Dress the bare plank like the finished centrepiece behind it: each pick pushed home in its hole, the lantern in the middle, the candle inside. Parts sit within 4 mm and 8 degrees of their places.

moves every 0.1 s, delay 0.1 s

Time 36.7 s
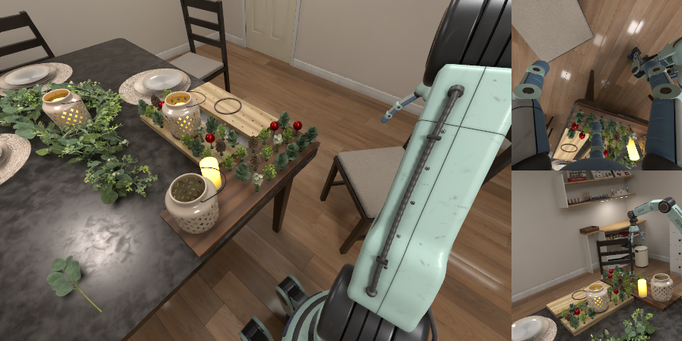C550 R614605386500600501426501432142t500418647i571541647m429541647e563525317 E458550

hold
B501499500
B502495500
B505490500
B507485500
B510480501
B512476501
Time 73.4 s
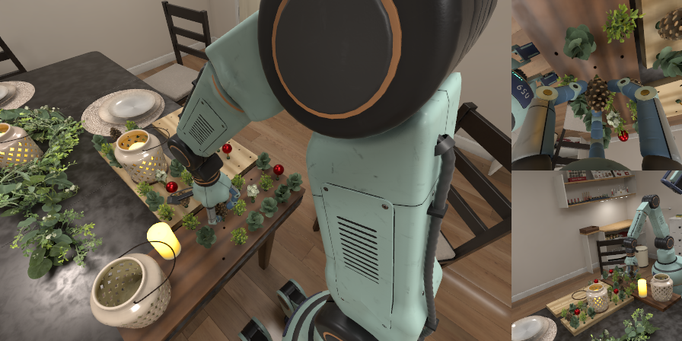C550 R476633334506600504505496600034t500476646i523513646m478513646e520512289 E458550

R505472534499492500500t500511496i486492494m513491494
R505480540499493500500t500513495i485492493m515490493
R506487545500493499500i484491493
R506493547501492499500
R506497547501492500500
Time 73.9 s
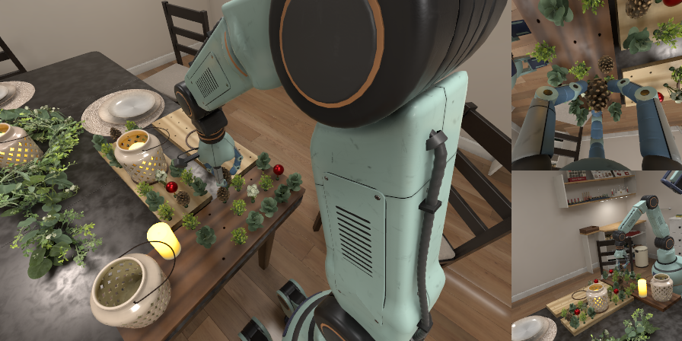C550 R479623356506600504491497599034t500476646i522513646m478513646e519515294 E458550

R506500546500493500500
R506503547500493500500
R506507547501492500500
R506512545501492500500
R506517541501492500500
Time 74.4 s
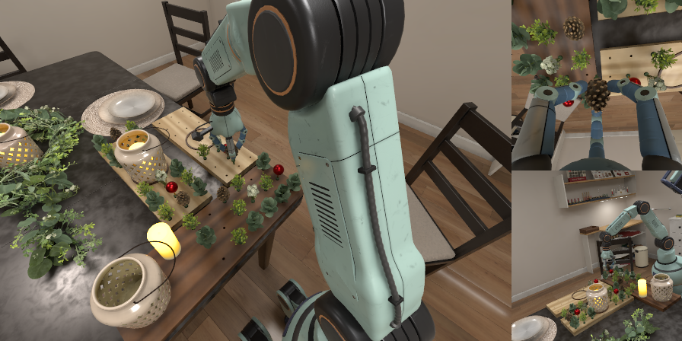C550 R482626381505600504476497597034t500476646i522513646m478513646e514523310 E458550

R505522534501492500500
R503525524501493500500
R502523513501493500500
R501518506501493500500
R500512502500496500500
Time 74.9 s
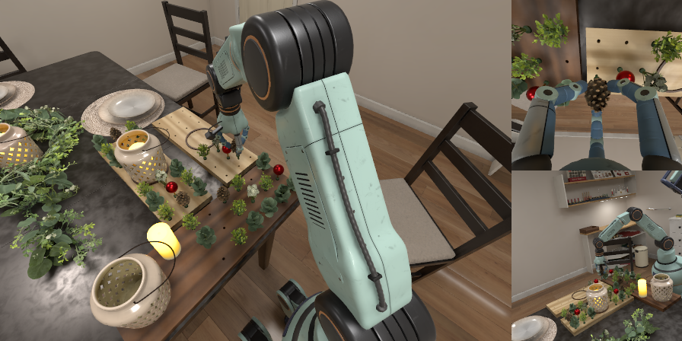C550 R483637393505600506463496593034t500476646i522513646m478513646e512532321 E458550

R500507500
hold
hold
hold
R500506500500500503500
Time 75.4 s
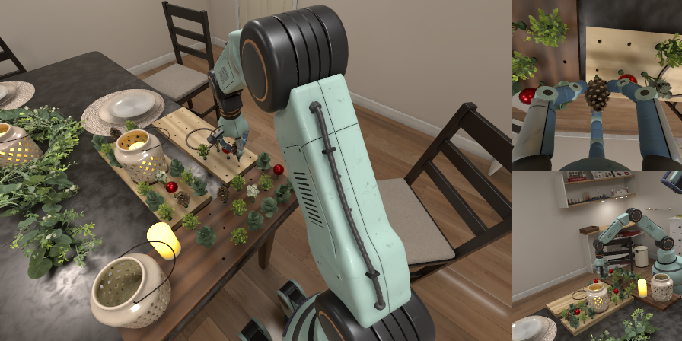C550 R483639393504600506462496592034t500476646i522513646m478513646e512533322 E458550

R500513499499500505500
R501512500
R500507501
R500505501
R500505500
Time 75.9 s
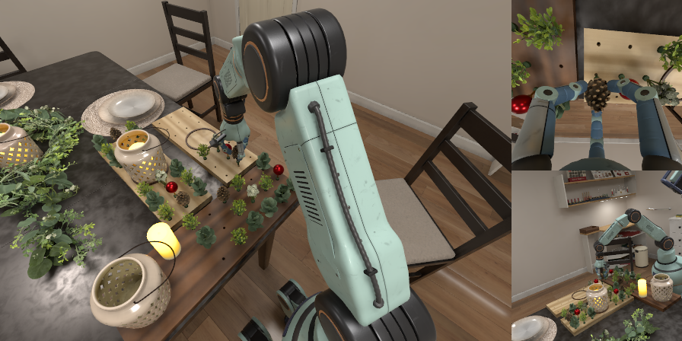C550 R483644393500600505462496593034t500476646i522513646m478513646e512534324 E458550

R500505500
R500505500
R500506500
R500508500
R500510500
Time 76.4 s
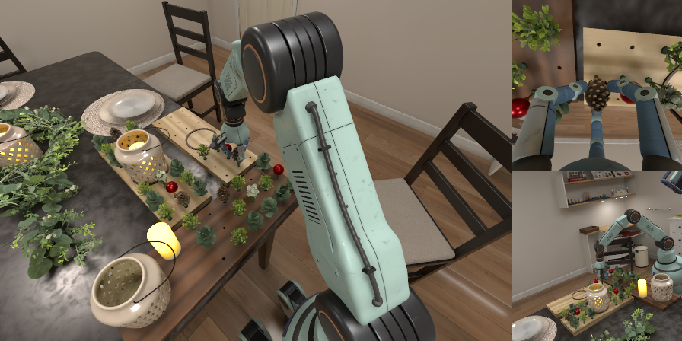C550 R483647393500600505462496593034t500476646i522513646m478513646e511535325 E458550

R500511500
R500509500
R499506500
R499505500
hold
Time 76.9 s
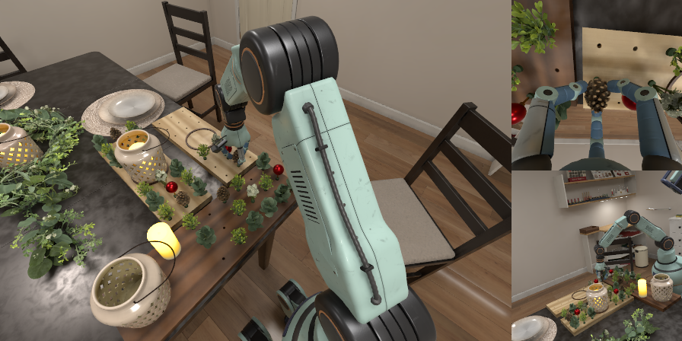C550 R483650393500600505462495593033t500476646i522513646m478512646e511537326 E458550

hold
R500502500t500506498i492495497m508495497
R500500500t500499500i499500500m501500500
R500498500t500498500i502501500m498501500
R500494500t500496500i503502500m497502500
R500486500
R501477499
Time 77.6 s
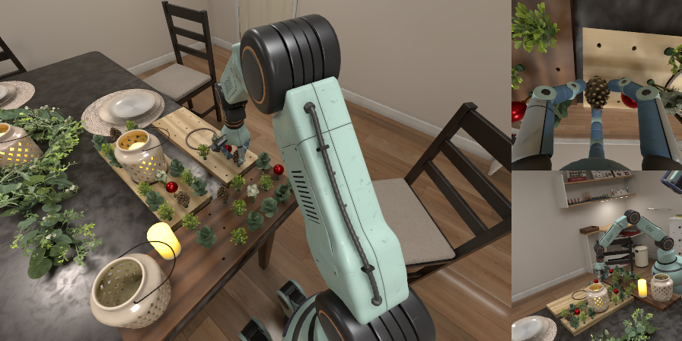C550 R483646393500600505462496593041t500472646i524515646m475514646e512535324 E458550

R507470496501501499500t500498500
R516469491502502497500t500494500i505503500m495503500
R526476485502503496500t500491500i508504500m492504500
R533485480502504496500
R537492479502504497500
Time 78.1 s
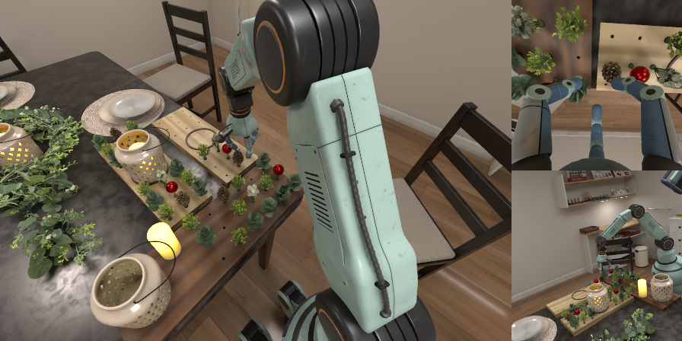C550 R494633387505600508466494594056t500464647i531518646m469518646e518524314 E458550

R538496478502503497500
R539498477502503496500
R538499477502503496500
R537501478502503496500
R537502479503504496500
